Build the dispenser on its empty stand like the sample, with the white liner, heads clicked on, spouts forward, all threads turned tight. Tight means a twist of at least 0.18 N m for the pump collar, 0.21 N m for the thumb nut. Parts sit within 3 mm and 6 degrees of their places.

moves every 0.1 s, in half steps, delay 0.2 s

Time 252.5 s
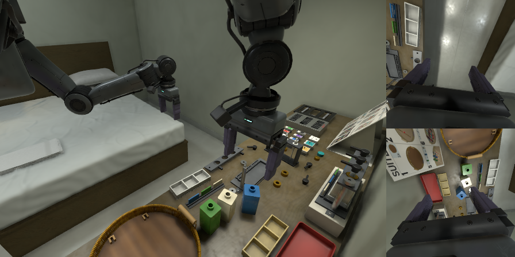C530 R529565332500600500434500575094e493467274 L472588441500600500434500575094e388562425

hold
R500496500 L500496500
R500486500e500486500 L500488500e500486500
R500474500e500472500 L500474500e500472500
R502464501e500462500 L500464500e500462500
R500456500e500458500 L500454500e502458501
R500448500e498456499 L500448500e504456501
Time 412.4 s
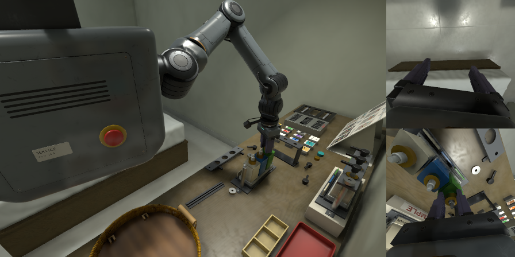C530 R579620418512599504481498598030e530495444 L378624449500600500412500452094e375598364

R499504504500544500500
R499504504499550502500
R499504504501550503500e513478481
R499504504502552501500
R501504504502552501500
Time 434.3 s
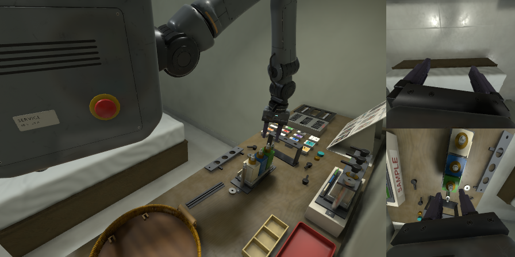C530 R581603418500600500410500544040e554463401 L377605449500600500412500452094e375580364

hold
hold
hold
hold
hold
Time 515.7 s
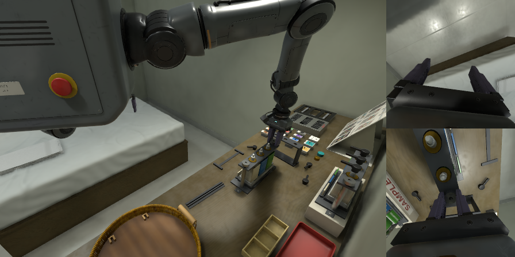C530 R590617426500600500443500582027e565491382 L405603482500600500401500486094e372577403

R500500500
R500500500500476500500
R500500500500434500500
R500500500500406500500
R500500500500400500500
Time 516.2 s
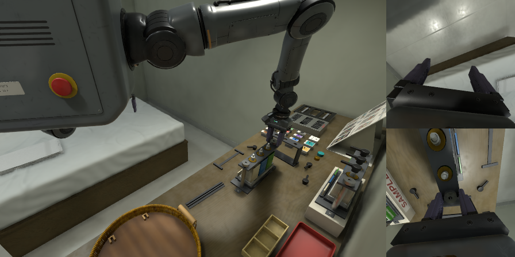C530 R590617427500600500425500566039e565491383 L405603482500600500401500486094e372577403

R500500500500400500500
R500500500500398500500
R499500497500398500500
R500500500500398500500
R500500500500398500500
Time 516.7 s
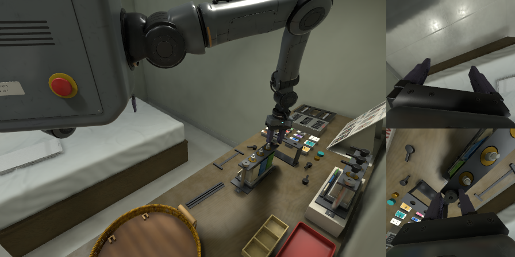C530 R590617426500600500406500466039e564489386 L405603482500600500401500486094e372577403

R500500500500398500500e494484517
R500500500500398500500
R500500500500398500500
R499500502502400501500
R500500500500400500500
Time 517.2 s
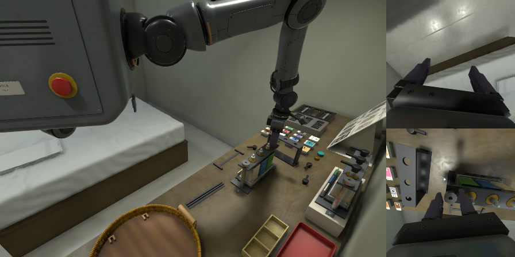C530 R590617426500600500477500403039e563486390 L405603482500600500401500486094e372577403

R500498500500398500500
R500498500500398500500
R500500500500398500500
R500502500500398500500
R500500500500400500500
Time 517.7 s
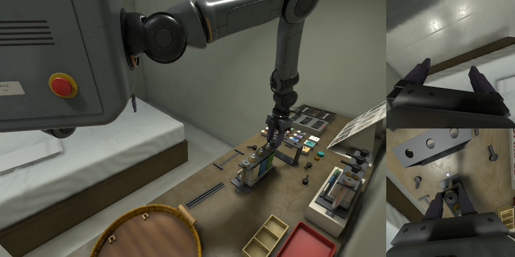C530 R590617426500600500561500421039e561483395 L405603482500600500401500486094e372577403

R500498500500400500500
R500500500500422500500
R500500500502462501500
R500500500
hold
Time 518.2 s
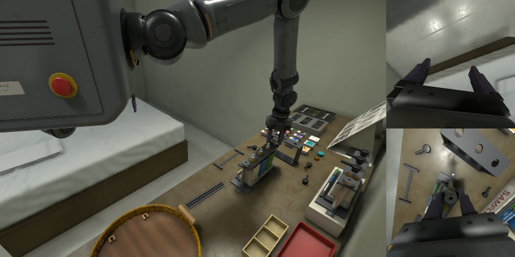C530 R590617426500600500599500483039e560482400 L405603482500600500401500486094e372577403

R500500500500502500461
hold
hold
hold
hold
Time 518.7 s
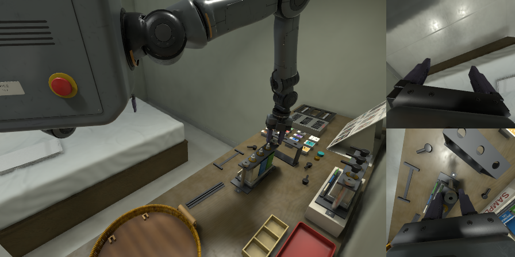C530 R590617426500600501598500483030e560481400 L405603482500600500401500486094e372577403

hold
R500500500500524500500
R500500500500564500500
R500500500500592500500
R500500500500602500500
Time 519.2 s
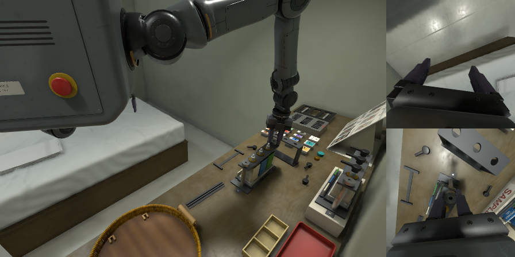C530 R590617426500600501592500461027e560482398 L405603482500600500401500486094e372577403

R500500500500602500500
R500500500500600500500
R500500500500600500500
R500500500500602500500
R499500502500602500500
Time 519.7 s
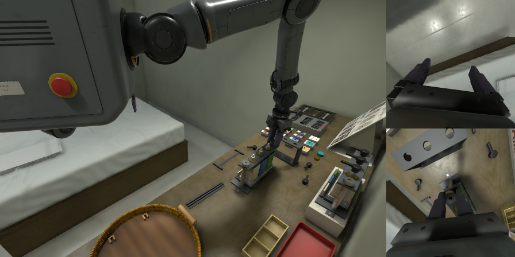C530 R590617426500600500519500402027e563485391 L405603482500600500401500486094e372577403

R499500502500602500500
R499500502500602500500
R499500502502602501500
R499500502502602501500
R499500502502602501500
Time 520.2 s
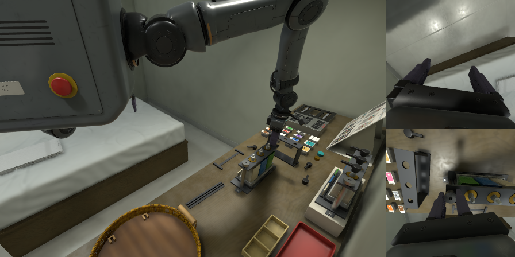C530 R590617426500600500429500430027e564487387 L405603482500600500401500486094e372577403

R499500502502602501500
R499500502502602501500
R499500502502602501500
R501500503500600500500
R501500503500602500500
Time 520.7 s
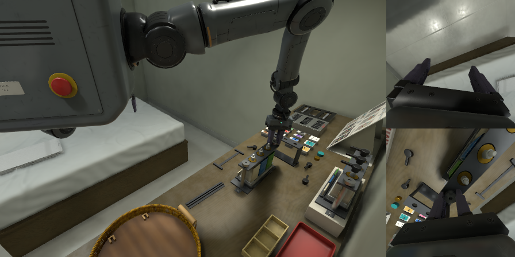C530 R590617426500600500402500521027e565490384 L405603482500600500401500486094e372577403

R501500503502602501500
R501500503500578500500
R501500503500536500500
hold
hold
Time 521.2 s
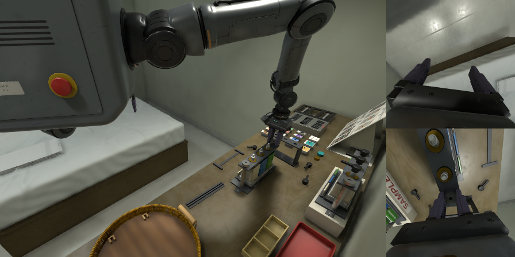C530 R589618426500600500442500582027e565491382 L405603482500600500401500486094e372577403

R501500503503500499512
hold
hold
hold
hold
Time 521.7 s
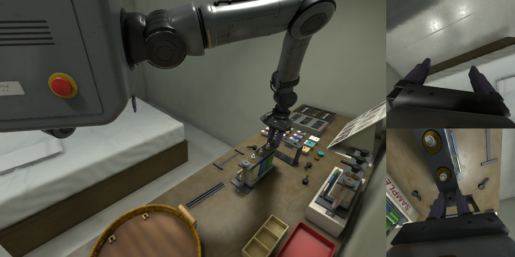C530 R590618426500600500443500582031e565491382 L405603482500600500401500486094e372577403

hold
R501500498498492499500
R501500498498456499500
R500500500500418500500
R500500500500402500500
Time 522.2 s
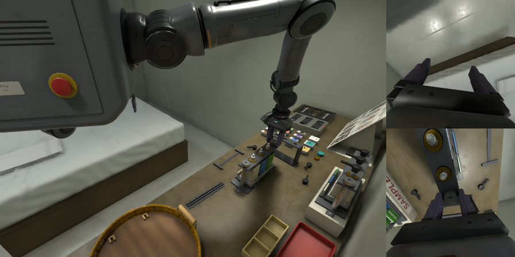C530 R590618427500600500431500573039e565491383 L405603482500600500401500486094e372577403

R500500500500398500500
R500500500500398500500
R500500500500398500500
R498500499500398500500
R500500500500398500500
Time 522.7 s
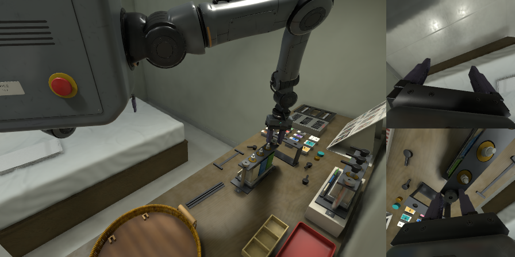C530 R590618427500600500401500484039e565489385 L405603482500600500401500486094e372577403

R500500500500400500500
R501500498498400499500
R500500500500398500500e495490519
R500500500500398500500
R500500500500398500500
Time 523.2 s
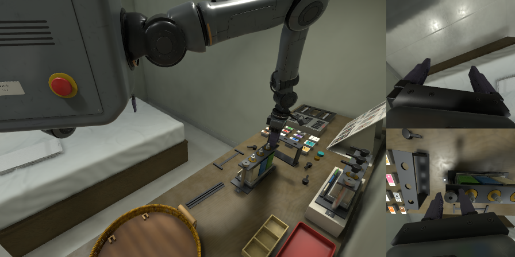C530 R590618426500600500458500409039e563486389 L405603482500600500401500486094e372577403

R500500500500398500500
R500500500500398500500
R500500500500398500500
R500500500500398500500
R500500500500400500500
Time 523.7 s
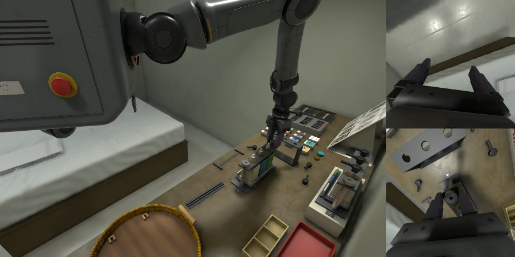C530 R590618426500600500552500415039e562484394 L405603482500600500401500486094e372577403

R500500500500400500500
R500500500502406501500e490492528
R500500500502442501500
R500500500500480500500
hold
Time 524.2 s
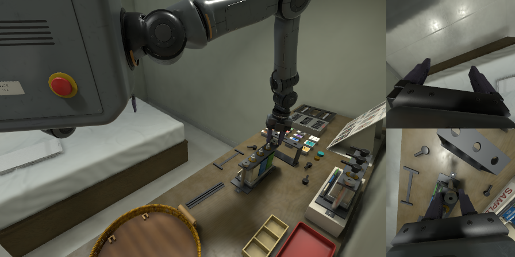C530 R590618426500600500598500481039e560482400 L405603482500600500401500486094e372577403

R500500500500502500461
hold
R500500500500500500500
hold
hold
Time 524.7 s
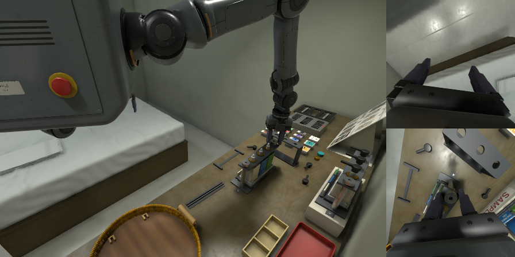C530 R590618427500600500598500483039e560482400 L405603482500600500401500486094e372577403

hold
R500500500500508500500
R500500500500544500500
R500500500500582500500
R500500500500598500500
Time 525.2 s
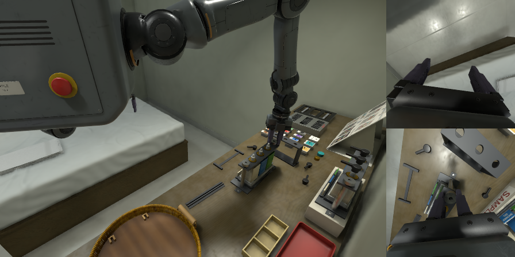C530 R590618427500600500592500460027e560482399 L405603482500600500401500486094e372577403

R500500500500602500500
R500500500500602500500
R498500499500602500500
R498500499500602500500
R498500499500602500500
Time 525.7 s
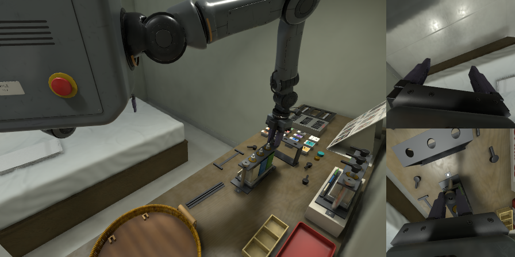C530 R590618426500600500527500404027e562485392 L405603482500600500401500486094e372577403

R497500501500602500500
R499500502500602500500
R499500502500602500500
R499500502500602500500
R499500502500602500500
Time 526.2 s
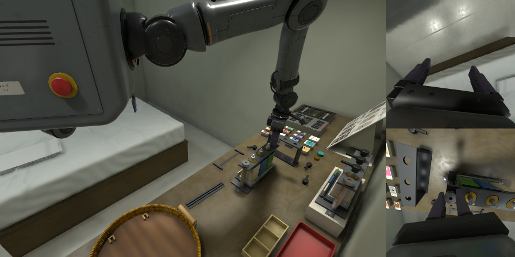C530 R590618426500600500428500431027e564487388 L405603482500600500401500486094e372577403

R499500502500600500500
R499500502500600500500
R499500502500602500500
R501500503500602500500
R501500503500602500500
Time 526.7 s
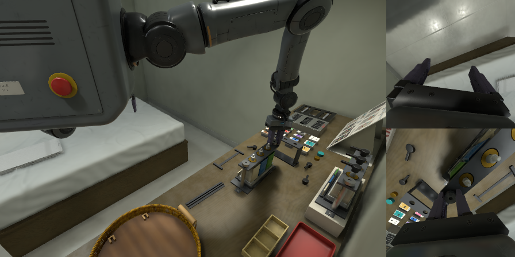C530 R590618426500600500401500511027e565489385 L405603482500600500401500486094e372577403

R501500503500602500500
R501500503500596500500
R501500503501558498500
R501500503501518498500
hold
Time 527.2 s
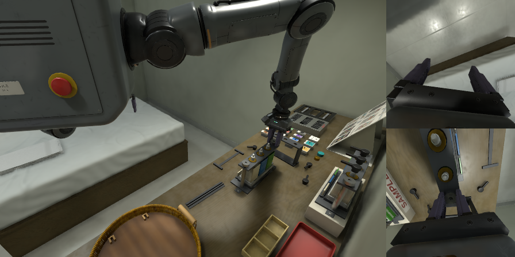C530 R589618426500600500442500581027e565491383 L405603482500600500401500486094e372577403

hold
R501500503500500500512
hold
hold
R502500501
R501500498500476500500
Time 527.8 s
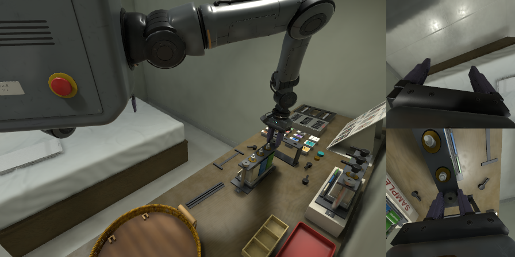C530 R590618427500600500443500582039e565491383 L405603482500600500401500486094e372577403

R501500498500434500500
R500500500500408500500
R500500500500400500500
R500500500500398500500
R500500500500398500500
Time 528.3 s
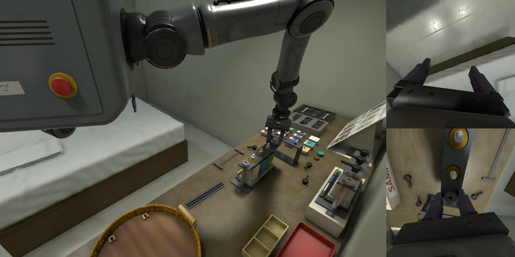C530 R590618427500600500403500524039e565490384 L405603482500600500401500486094e372577403

R501500498500398500500
R500500500500398500500
R500500500500398500500
R500500500500398500500
R500500500500400500500
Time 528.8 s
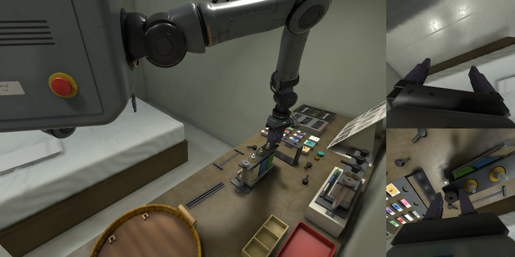C530 R590618426500600500420500440039e564488387 L405603482500600500401500486094e372577403

R500500500500398500500
R500500500500398500500
R500498500500400500500
R500500500500400500500
R500500500502398501500e492486523
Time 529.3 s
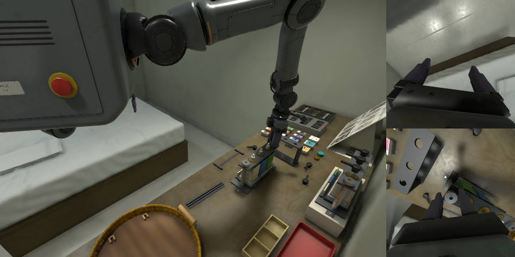C530 R590618426500600500505500400039e563486391 L405603482500600500401500486094e372577403

R500500500500398500500
R500500500500398500500
R499500502500398500500
R500500500500398500500
R500500500500422500500
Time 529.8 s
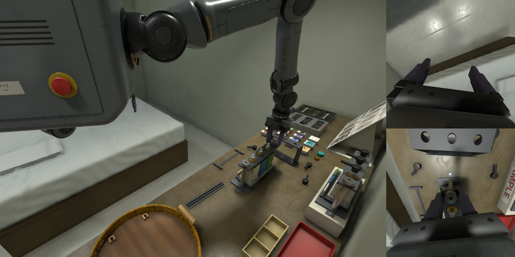C530 R590618427500600500591500458039e561483397 L405603482500600500401500486094e372577403

R500500500500464500500
hold
hold
R500500500502502501461
hold
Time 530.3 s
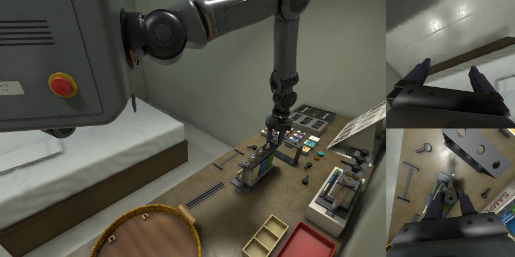C530 R590618427500600500598500482039e560482399 L405603482500600500401500486094e372577403

R500500500500500500500
hold
R500500500
hold
R500500500500524500500
R500500500500564500500
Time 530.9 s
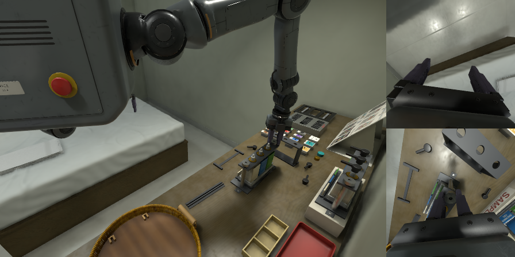C530 R590618427500600500598500482027e560482399 L405603482500600500401500486094e372577403

R500500500500590500500
R500500500500600500500
R500500500500600500500
R500500500500600500500
R500500500500600500500
